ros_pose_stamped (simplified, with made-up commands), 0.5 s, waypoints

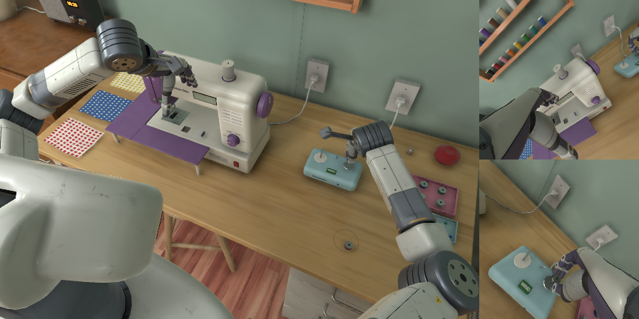R 712 -177 848, 0 0 -100, 99 17 0, 12, tips 15 34 124, 24 61 125, 6 61 125, -10 43 56, -22 42 51. L 519 235 1084, 0 0 -100, -100 0 0, 96, tips 15 12 123, 21 -106 124, 4 -106 125, -13 -107 122, -28 -104 102. Camera 43 -195 1604, 54 32 -78, 45 -89 -5
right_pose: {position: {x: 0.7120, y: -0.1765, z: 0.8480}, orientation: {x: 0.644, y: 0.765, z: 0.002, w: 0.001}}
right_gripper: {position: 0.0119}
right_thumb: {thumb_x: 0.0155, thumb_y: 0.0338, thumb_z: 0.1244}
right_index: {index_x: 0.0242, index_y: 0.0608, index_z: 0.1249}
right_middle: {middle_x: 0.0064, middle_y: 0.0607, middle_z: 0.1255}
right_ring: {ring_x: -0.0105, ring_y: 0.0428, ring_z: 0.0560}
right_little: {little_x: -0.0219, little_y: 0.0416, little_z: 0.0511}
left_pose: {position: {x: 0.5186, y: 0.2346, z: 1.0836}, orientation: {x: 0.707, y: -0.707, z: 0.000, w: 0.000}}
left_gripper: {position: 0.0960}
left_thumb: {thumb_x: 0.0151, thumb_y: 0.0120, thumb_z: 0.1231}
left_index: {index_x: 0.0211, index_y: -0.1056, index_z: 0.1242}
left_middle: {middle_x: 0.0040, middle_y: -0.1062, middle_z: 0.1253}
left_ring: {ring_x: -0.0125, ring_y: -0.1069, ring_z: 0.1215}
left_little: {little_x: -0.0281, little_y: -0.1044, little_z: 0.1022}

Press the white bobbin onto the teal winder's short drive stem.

right_pose: {position: {x: 0.7111, y: -0.1773, z: 0.8336}, orientation: {x: 0.644, y: 0.765, z: 0.002, w: 0.001}}
right_gripper: {position: 0.0000}
right_thumb: {thumb_x: 0.0178, thumb_y: 0.0524, thumb_z: 0.1182}
right_index: {index_x: 0.0224, index_y: 0.0526, index_z: 0.1220}
right_middle: {middle_x: 0.0058, middle_y: 0.0505, middle_z: 0.1213}
right_ring: {ring_x: -0.0107, ring_y: 0.0431, ring_z: 0.0558}
right_little: {little_x: -0.0212, little_y: 0.0408, little_z: 0.0519}
left_pose: {position: {x: 0.5185, y: 0.2346, z: 1.0837}, orientation: {x: 0.707, y: -0.707, z: 0.000, w: 0.000}}
